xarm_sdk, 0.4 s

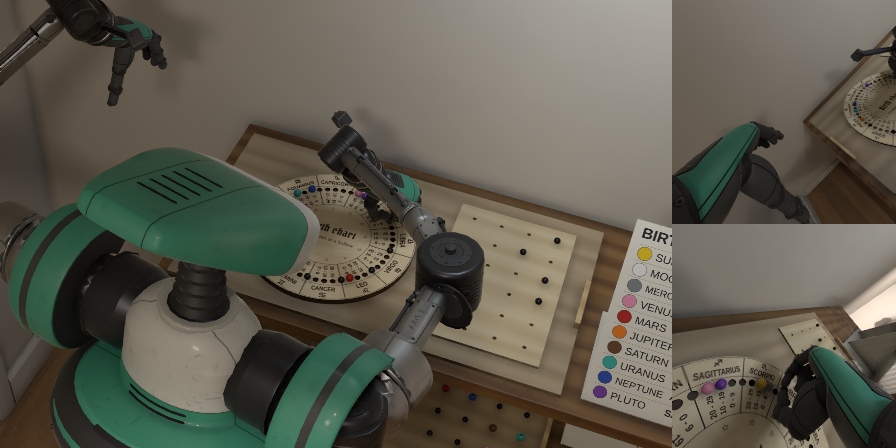R 612 1 40, 0 1 -100, 67 -74 -1, 0, tips 18 34 106, 19 56 108, 7 44 66, -10 42 59, -22 41 54. L 431 397 286, 0 1 -100, -100 0 0, 96, tips 15 12 123, 21 -106 124, 4 -106 125, -13 -107 122, -28 -104 102. Base. Camera -614 -561 1414, 61 33 -72, 53 -85 5
right.set_servo_cartesian([611.7, 1.0, 39.8, -179.6, -0.4, 41.9])
right.set_gripper_position(3)
right.move_thumb(17.6, 34.4, 106.0)
right.move_index(18.9, 55.7, 108.2)
right.move_middle(6.8, 43.8, 65.9)
right.move_ring(-9.9, 41.7, 58.8)
right.move_little(-21.7, 40.5, 53.6)
left.set_servo_cartesian([431.4, 397.3, 286.3, -180.0, 0.4, -90.1])
left.set_gripper_position(850)
left.move_thumb(15.1, 12.0, 123.1)
left.move_index(21.1, -105.7, 124.2)
left.move_middle(4.0, -106.2, 125.3)
left.move_ring(-12.5, -106.9, 121.6)
left.move_little(-28.1, -104.4, 102.2)
base.move(0.0, 0.0, 0.0)

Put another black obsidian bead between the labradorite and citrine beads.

right.set_servo_cartesian([613.2, -1.1, 25.2, -179.7, -0.4, 41.9])
right.set_gripper_position(1)
right.move_thumb(17.7, 36.2, 104.9)
right.move_index(19.5, 51.9, 106.3)
right.move_middle(6.7, 43.8, 65.8)
right.move_ring(-9.9, 40.9, 59.5)
right.move_little(-21.4, 40.5, 53.6)
left.set_servo_cartesian([431.4, 397.2, 286.3, -180.0, 0.4, -90.1])
base.move(0.1, -0.2, 0.0)
